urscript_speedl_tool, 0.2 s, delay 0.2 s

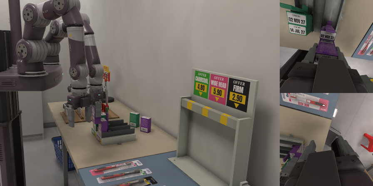R -252 374 1083, 0 100 1, -65 0 -76, 79. L -217 401 1308, 0 100 0, 43 0 -90, 59. Base. Camera 570, 1 21 98, 100 -3 0

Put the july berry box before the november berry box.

speedl(in_tool([0.000, 0.000, 0.000, 0.00, 0.00, 0.00]), a=5) # right
rq_move(42) # right
speedl(in_tool([0.042, -0.002, 0.070, 0.00, 0.00, 0.00]), a=5) # left
rq_move(103) # left
set_base([0.000, 0.000, 0.00])
